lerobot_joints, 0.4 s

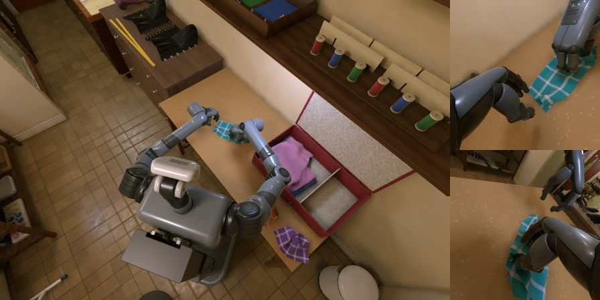R joints 54 31 -57 69 87 -55 -46, 633 -31 25, 1 0 -100, 18 98 0, 34, tips 17 22 123, 26 72 124, 6 72 124, -13 40 67. L joints 33 29 -30 89 35 -66 12, 665 138 84, -1 -1 -100, -91 42 0, 35, tips 17 -21 124, 26 -72 124, 6 -72 124, -13 -41 67. Torso joints 658. Base. Camera -77 -187 1218, 45 15 -88, 32 -95 0
{"right_j1.pos": 54.3, "right_j2.pos": 30.6, "right_j3.pos": -57.3, "right_j4.pos": 69.4, "right_j5.pos": 87.2, "right_j6.pos": -55.3, "right_j7.pos": -45.5, "right_grip.pos": 35, "right_thumb_x.pos": 16.6, "right_thumb_y.pos": 21.9, "right_thumb_z.pos": 123.4, "right_index_x.pos": 25.8, "right_index_y.pos": 72.3, "right_index_z.pos": 124.3, "right_middle_x.pos": 5.6, "right_middle_y.pos": 71.8, "right_middle_z.pos": 124.3, "right_ring_x.pos": -13.1, "right_ring_y.pos": 40.3, "right_ring_z.pos": 66.7, "left_j1.pos": 33.0, "left_j2.pos": 28.8, "left_j3.pos": -30.0, "left_j4.pos": 88.9, "left_j5.pos": 34.8, "left_j6.pos": -66.1, "left_j7.pos": 12.3, "left_grip.pos": 36, "left_thumb_x.pos": 17.3, "left_thumb_y.pos": -20.9, "left_thumb_z.pos": 123.7, "left_index_x.pos": 25.8, "left_index_y.pos": -72.1, "left_index_z.pos": 124.4, "left_middle_x.pos": 5.6, "left_middle_y.pos": -72.2, "left_middle_z.pos": 124.4, "left_ring_x.pos": -13.1, "left_ring_y.pos": -40.6, "left_ring_z.pos": 66.8, "t1.pos": 658.4, "forward.pos": 0.0, "left.pos": 0.0, "turn_left.pos": 0.0}

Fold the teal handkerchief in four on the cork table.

{"right_j1.pos": 54.0, "right_j2.pos": 30.7, "right_j3.pos": -57.3, "right_j4.pos": 69.5, "right_j5.pos": 87.1, "right_j6.pos": -55.2, "right_j7.pos": -45.5, "right_grip.pos": 35, "right_thumb_x.pos": 16.7, "right_thumb_y.pos": 21.6, "right_thumb_z.pos": 123.4, "right_index_x.pos": 25.4, "right_index_y.pos": 72.4, "right_index_z.pos": 124.3, "right_middle_x.pos": 5.6, "right_middle_y.pos": 71.8, "right_middle_z.pos": 124.3, "right_ring_x.pos": -13.2, "right_ring_y.pos": 39.9, "right_ring_z.pos": 66.4, "left_j1.pos": 33.0, "left_j2.pos": 28.8, "left_j3.pos": -30.0, "left_j4.pos": 88.9, "left_j5.pos": 34.8, "left_j6.pos": -66.1, "left_j7.pos": 12.3, "left_grip.pos": 36, "left_thumb_x.pos": 17.2, "left_thumb_y.pos": -20.6, "left_thumb_z.pos": 123.7, "left_index_x.pos": 25.8, "left_index_y.pos": -72.3, "left_index_z.pos": 124.4, "left_middle_x.pos": 5.6, "left_middle_y.pos": -72.3, "left_middle_z.pos": 124.4, "left_ring_x.pos": -13.4, "left_ring_y.pos": -40.6, "left_ring_z.pos": 66.9, "t1.pos": 658.4, "forward.pos": 0.0, "left.pos": 0.0, "turn_left.pos": 0.0}
